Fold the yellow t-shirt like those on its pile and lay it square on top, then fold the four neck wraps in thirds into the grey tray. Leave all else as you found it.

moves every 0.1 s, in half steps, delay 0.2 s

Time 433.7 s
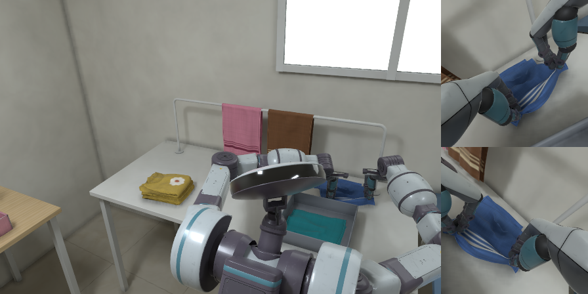C526 R667744589494600495514505599000t520550654i530565655m506565654e670707453 L626748596504600494454496412000t520454654i530438655m506439654e496683565

R496480500504502502500 L495470510502496496500e490480501
R494470502506502502500 L493464514502498496500
R492464502 L493460518502498496500
R490462501504502500500 L491460517502498496500
R490462503504502500500e504482498 L491460517502498498500
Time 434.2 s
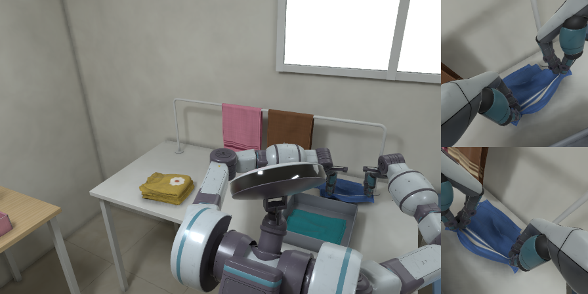C526 R666739589493600499516502599000t520550654i530565655m506565654e671706452 L626740599506600495455498411000t520454654i530438655m506439654e494679565

R492470504504502502500 L493466514502498498500
R494478502 L497476510502498498500
R496488500 L500490506
hold
L500500500
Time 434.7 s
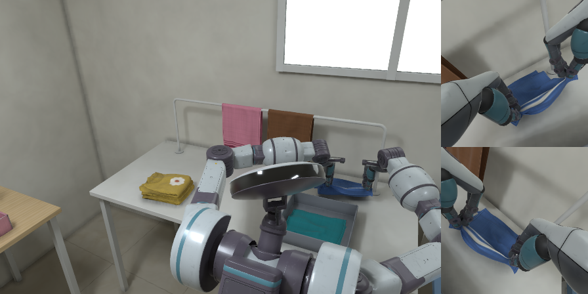C526 R664731590492600502517499599000t520550654i530565655m506565654e672703452 L624731603508600497457501410000t520454654i530438655m506439654e492675565

hold
L500498500
R500494502 L498494502
R498486504502502500500 L498486504
R496476504502504500500 L496476506500502498500e494482500
R494470504502504500500 L494468508
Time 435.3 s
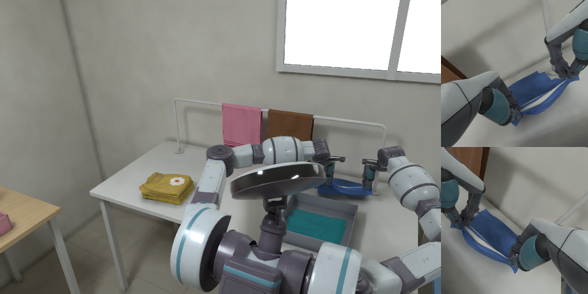C526 R664730590492600502517499599000t520550654i530565655m506565654e672702452 L624730603508600497457501410000t520454654i530438655m506439654e492675565

R492460506502506500500 L491460512
R492458506500508500500 L489458513500502498500
R492454508500508502500 L491454515
R492452508502506502500 L491452515500502498500
R492452508502506500500 L493452514e492474498
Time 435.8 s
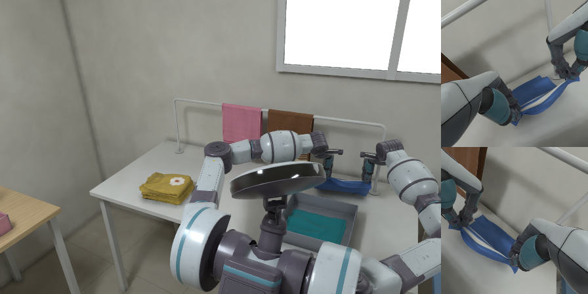C526 R662722591492600504521498598000t520550654i530565655m506565654e671699454 L622722605509600497456502410000t520454654i530438655m506439654e489671565

R494452508502508500500 L493454516500502498500
R492452508502508500500e497472514 L495452516
R494454508500508500500e495472512 L493452516502502498500
R494452508502508500500e495470514 L495454516
R494452508502508502500 L495450518500502498500
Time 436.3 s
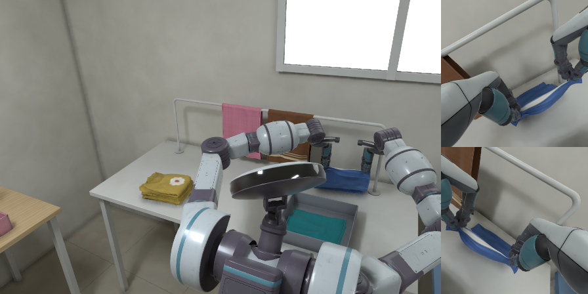C526 R660708594491599506529496596000t520550654i530565655m506565654e670693457 L620708610511599497454503411000t520454654i530438655m506439654e488665565

R494452508502506500500 L495454516500504498500
R493454510502506500500 L495454516
R495452510500508502500 L495454518500502498500
R496456508500508502500 L497454516498504498500
R496460506502508500500e494488508 L497460516e504480496
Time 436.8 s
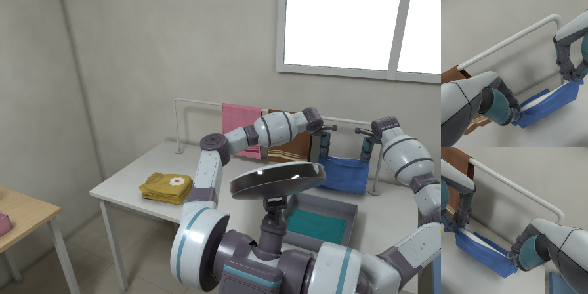C526 R658695596491599509535495594000t520550654i530565655m506565654e668686461 L619695614512599498452504412000t520454654i530438655m506439654e487661564

R496466506500506500500e494476508 L499466514500504498500
R498474504500504502500e493480510 L499474510
R500478504e496486506 L500482508
R500494502500502500500 L500492504
hold
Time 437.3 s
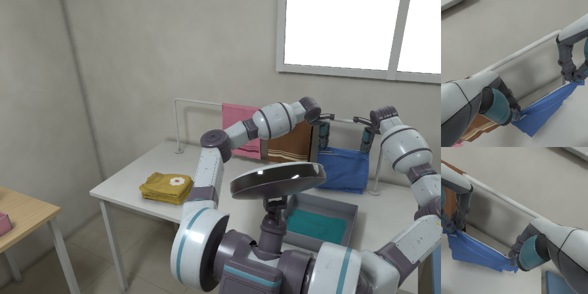C526 R657685598490599509541496591000t520550654i530565655m506565654e666680465 L618685618514599497449504414000t520454654i530438655m506439654e488657563

hold
hold
hold
hold
hold
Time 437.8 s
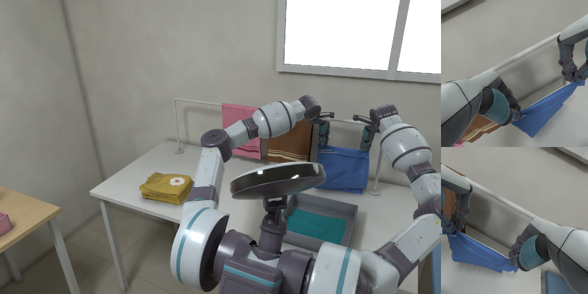C526 R657684598490599510542496591000t520550654i530565655m506565654e666679465 L618684619514599497449504414000t520454654i530438655m506439654e489656563

hold
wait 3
R498506498 L498504496
R496514494 L496510494
R495522490 L493518490
R495526486498500502500 L491522485498500500500
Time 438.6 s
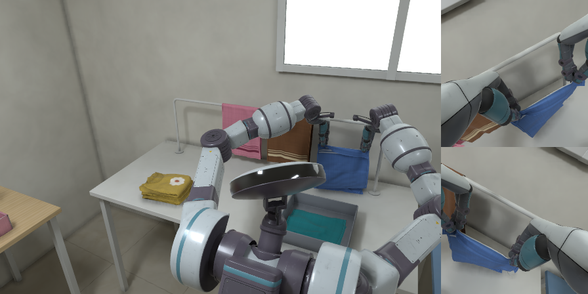C526 R657684598490599510542496591000t520550654i530565655m506565654e666680465 L618684619514599497449504414000t520454654i530438655m506439654e488656563

R491532483 L491528481
R489538481 L489532479498500502500
R489542479 L487534477
R491540479 L489534477
R487540479498500502500e514516475 L489534477498502500500
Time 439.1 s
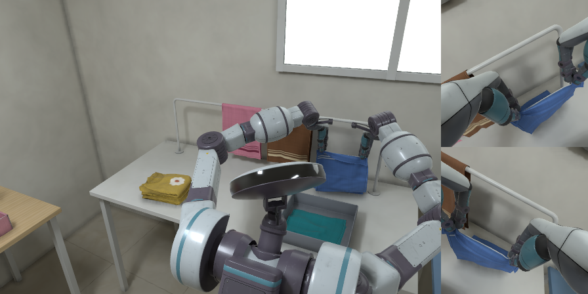C526 R655692594489599509542497591000t520550654i530565655m506565654e669685461 L616691614514599496449504414000t520454654i530438655m506439654e484660564

R487540477e511518479 L487534477
R487538477e511522477 L487534477498500502500
R487540477498500502500 L489534477
R489538475 L489536479498500502500e480506501
R489540477 L487532479e480504501
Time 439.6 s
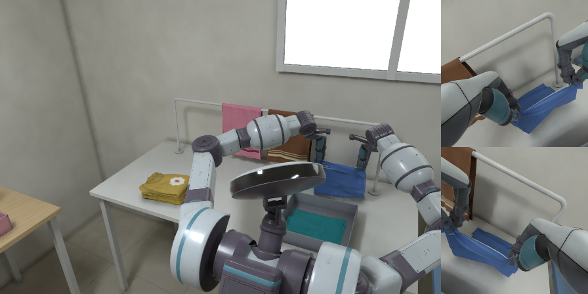C526 R652703588489599508542497591000t520550654i530565655m506565654e672691454 L612700608513599495449503414000t520454654i530438655m506439654e478664565

R489534479498498500500 L489528479498500500500
R491528481 L491526483
R493522488498500502500 L493520490498500502500
R494514492 L496514492
R498508496
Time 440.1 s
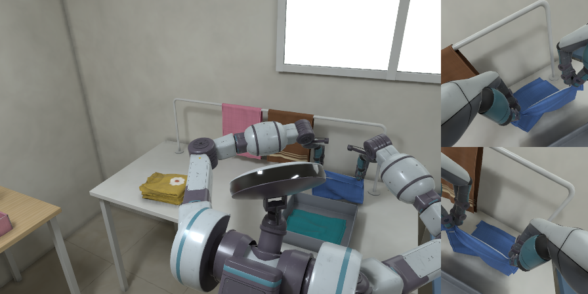C526 R649713582488599507541498591000t520550654i530565655m506565654e674696449 L609708602513599494449502414000t520454654i530438655m506439654e474667566

L498502498
hold
L500500500
hold
hold
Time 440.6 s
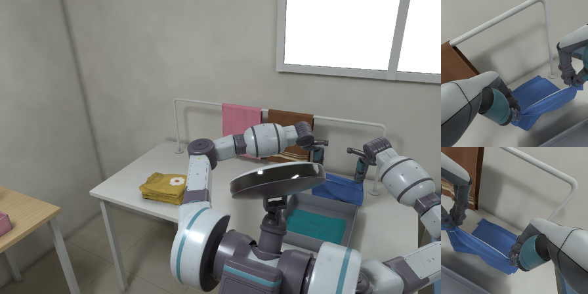C526 R648715581488599506542499591000t520550654i530565655m506565654e675697448 L609710601512599494449501414000t520454654i530438655m506439654e473667566

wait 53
R502502502 L502504504
R504506506 L504506508
R505510510498502500500 L507510512498502500500
R507512514496502502500 L509512517
R509514519496502502500 L511518521496502502500
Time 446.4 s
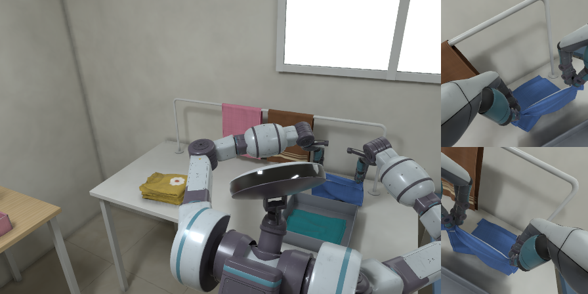C526 R649715582488599506542500591000t520550654i530565655m506565654e674698448 L609711602512599493449500414000t520454654i530438655m506439654e474668566

R511518521496502502500 L511520523
R513522523498502502500 L512524527496502502500
R513524525498502502500 L514526527496502502500
R513524525496502502500 L514528527e524506499
R513524525 L514528527498500502500
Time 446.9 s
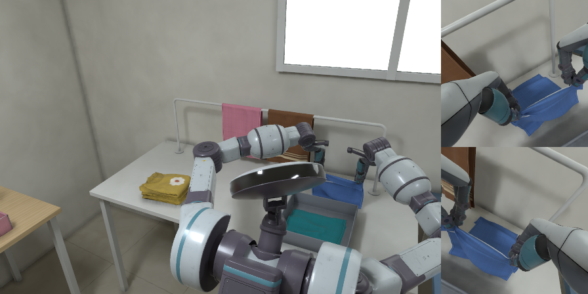C526 R651720587486599503543504590000t520550654i530565655m506565654e672699453 L612716608510599489447496415000t520454654i530438655m506439654e479671566

R513524525498502502500 L514526527496502502500
R515526525498502502500 L514530527496502502500
R515524525498502502500 L514530529498502502500
R513526525496502500500 L514528527498502502500
R513524525496502500500 L512528527498502502500
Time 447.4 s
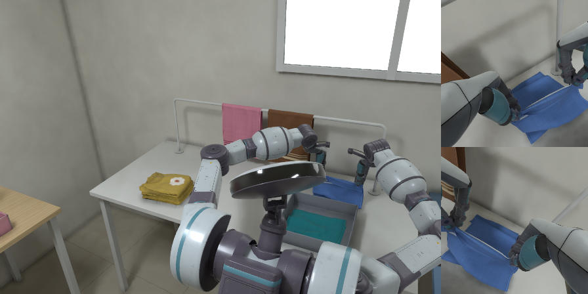C526 R655727594483599500545508589000t520550654i530565655m506565654e668700459 L616724615508599485446492416000t520454654i530438655m506439654e486674566

R511522525498502502500 L514528527498500502500
R513524525498504502500e487500521 L514526529498500502500
R513526525498502502500e487496523 L514526527498502502500
R513524525496502502500 L514528529496502502500
R513522525 L514526529496502502500
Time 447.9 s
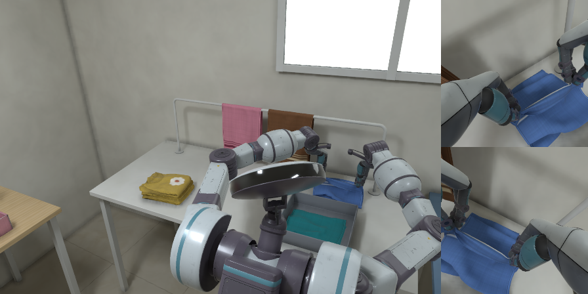C526 R658734600482598496546512588000t520550654i530565655m506565654e664701465 L620731623505598482445488417000t520454654i530438655m506439654e495679565

R512524527498502502500 L514528529498502502500
R514524527498504502500 L514526529498502502500
R512524527496504502500 L514526529498502502500
R513522525 L514526529498502502500
R511520525498502500500 L514524527
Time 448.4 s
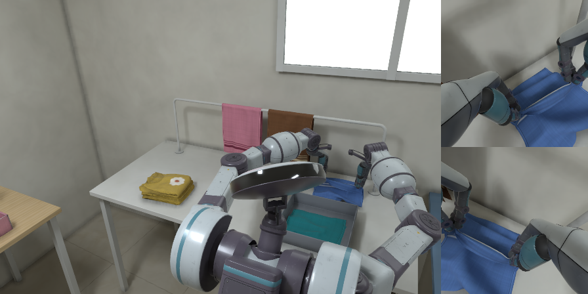C526 R661740607479598493548516586000t520550654i530565655m506565654e658700473 L624739630503597478443483419000t520454654i530438655m506439654e507683562

R511518523498502500500 L513522525500502502500
R509516519498502500500 L511518521500502502500
R507512514498502500500 L509516517498500502500
R507508510 L507512512
R504506508500500500500 L506508508
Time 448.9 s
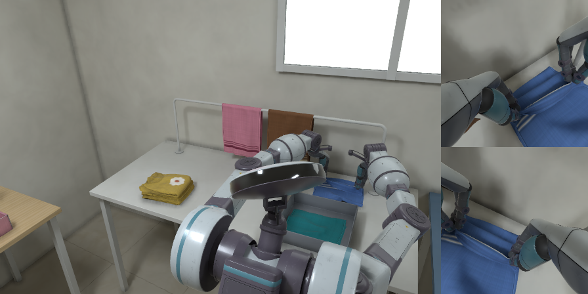C526 R664745613478597491549519585000t520550654i530565655m506565654e651699481 L627745637501597476442481421000t520454654i530438655m506439654e522686557

R502504504
L500500502
hold
L500500500
hold
